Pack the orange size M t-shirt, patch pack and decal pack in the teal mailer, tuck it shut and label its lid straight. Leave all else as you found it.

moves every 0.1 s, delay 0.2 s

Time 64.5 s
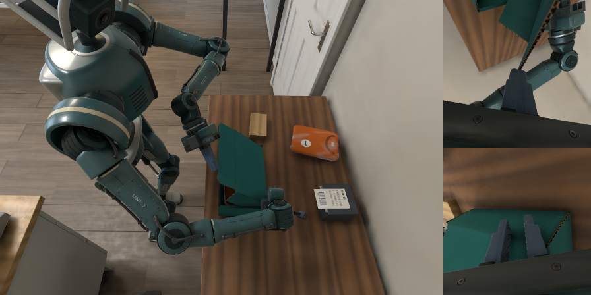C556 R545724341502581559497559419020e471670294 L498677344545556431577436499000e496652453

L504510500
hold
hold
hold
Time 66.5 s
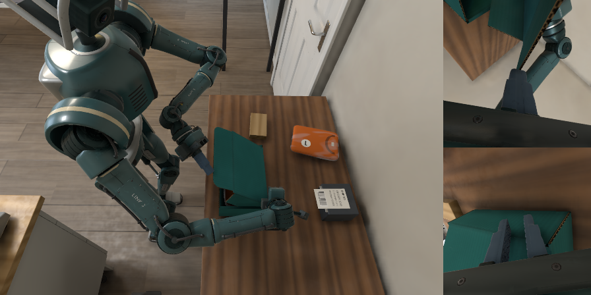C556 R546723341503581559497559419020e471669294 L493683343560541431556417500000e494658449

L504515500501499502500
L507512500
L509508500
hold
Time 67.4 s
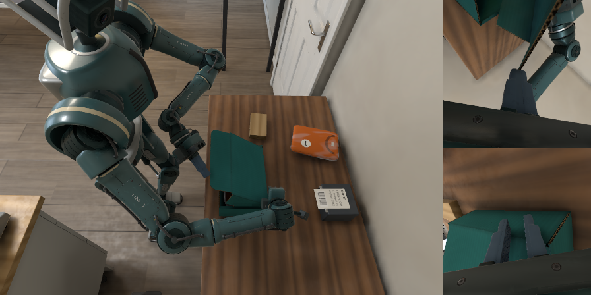C556 R546723341504581559497559419020e471669294 L492687343559541431557418500000e493661448

L511508499501498499500
hold
hold
hold
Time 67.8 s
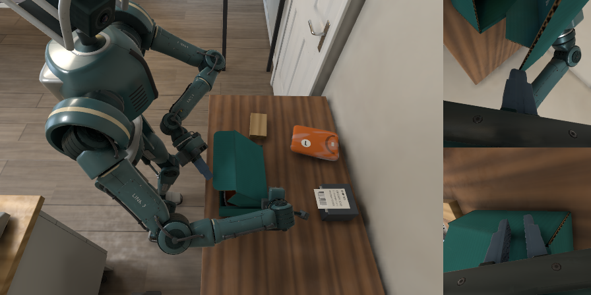C556 R546723341503581559497559419020e471669294 L494690343561541432556417500000e492661448

L505511500500499498500
L506521499500499496500
L509525499501499494500
L511523500501499493500
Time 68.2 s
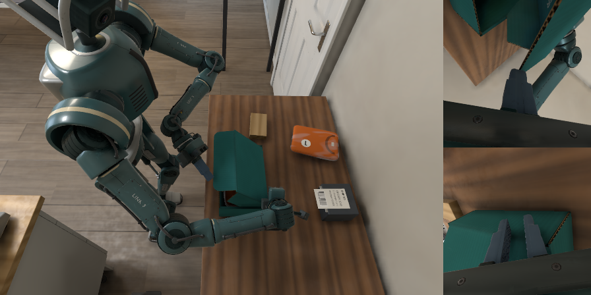C556 R546723341503581559496559419020e471669294 L495694343562539432553416500000e491664448

L514522500500499492500e496507499
L516520500500499491500
L517516500501500491500
L513511500501500494500
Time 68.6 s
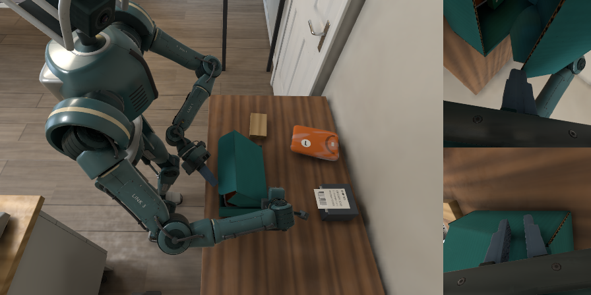C556 R546723341503581559496559419020e471669294 L500703343567531433543410500000e489667448

L500498501500499501500
L484485500500499510500
L478474500501498515500
L479469499503496517500e508487491
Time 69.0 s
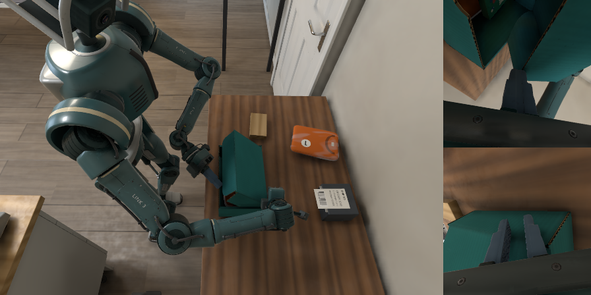C556 R545724341503581559496559419020e471670294 L499703343567532433544410500000e488668448

L484469499504495517500e508484487
L490470499505494517500
R500500500 L499472499507493516500
L507475498507493514500
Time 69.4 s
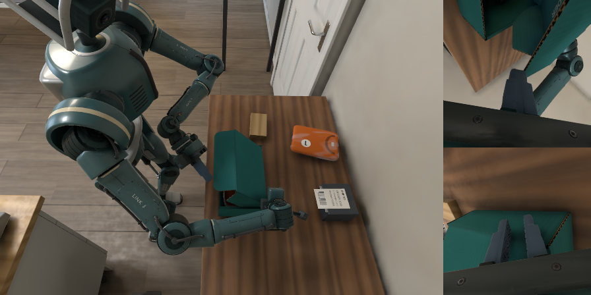C556 R545724341502581559496559419020e471670294 L493690343561552441565424500000e491662443

L518481497507494510500
L528485496507494505500
L529488495506495502500
L524490496505496502500
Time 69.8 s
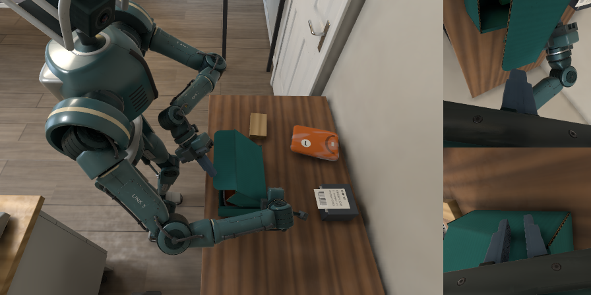C556 R545724341502581559496559419020e471670294 L502680341558568455576435500000e493655437

L513494498
hold
hold
hold
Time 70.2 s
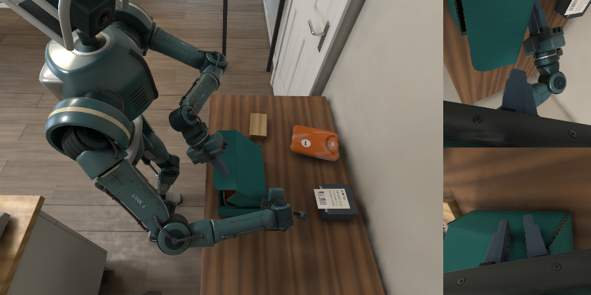C556 R545724341502581559496559419020e471670294 L507678340558570459577436500000e494652435

L500501500500500500540
L500500500500500500540
L500500500500499500540
L500500500500500500540
L500500500500500500532
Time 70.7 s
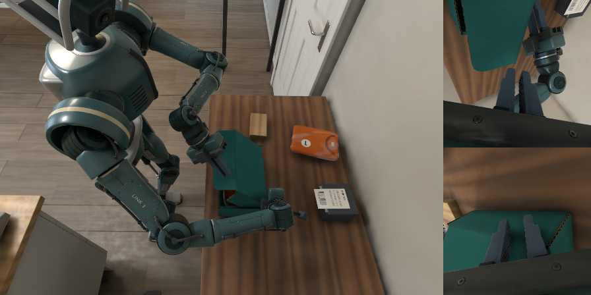C556 R545724341502581559496559419020e471670294 L507678340558570459577436500016e494652435

hold
hold
hold
L500502500
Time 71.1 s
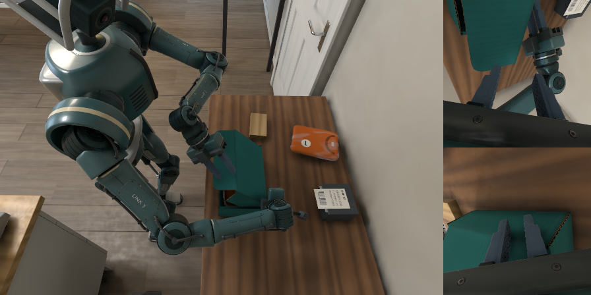C556 R545724341502581559496559419020e471670294 L507678340558570459577436500052e494652435

L503507500500500501500
L505514500500500503500
L502521500500500503500
L498526500500500503500
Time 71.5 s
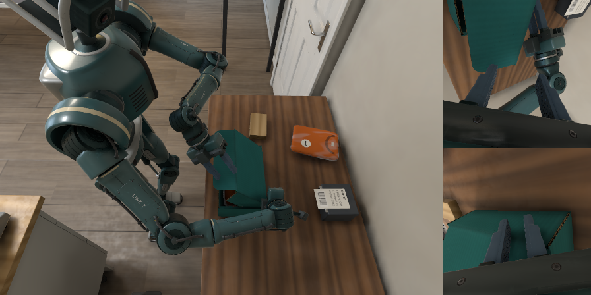C556 R545724341502581559496559419020e471670294 L508680340558571459578437500053e494654435

L497527500
L498527500500500502500
L500525500500500503500e497508502
L503523500500500504500
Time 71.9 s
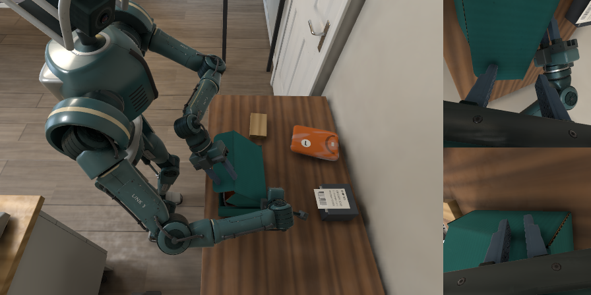C556 R545724341502581559496559419020e471670294 L507691340555573459580440500053e492659437

L506520500501500504500
L507516500501500503500
L505509500500500502500
hold
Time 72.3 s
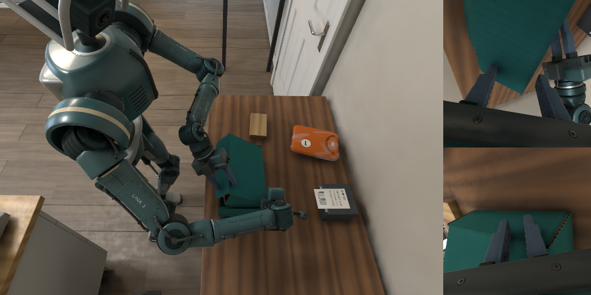C556 R545724341503581559496559419020e471670294 L508701340550576459584445500053e491662437

hold
L506503500
L509505500500499497500
L505508500500499494500
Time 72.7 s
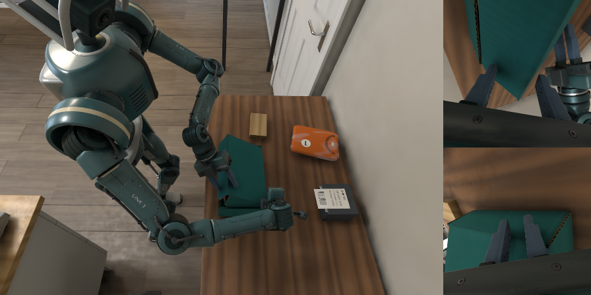C556 R545724341503581559496559419020e471670294 L509702340549577459584446500053e491662438

L499512500500500490500
L496514500501500488500
L497514500501499488500
L498514500500499488500
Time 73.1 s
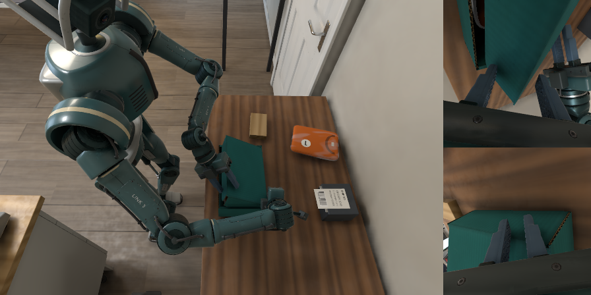C556 R545724341502581559496559419020e471670294 L509706340556572458579438500053e489665437

L497513500500500489500
L491504500501500493500
L485498500
L485504500
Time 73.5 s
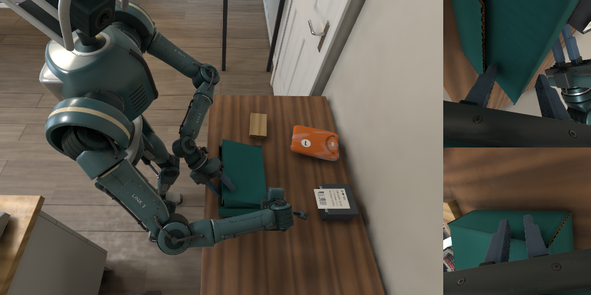C556 R545724341502581559496559419020e471670294 L506711340567562459568427500053e486668436

L488515500e495506497
L491522499e494507497
L494524499
L495521499
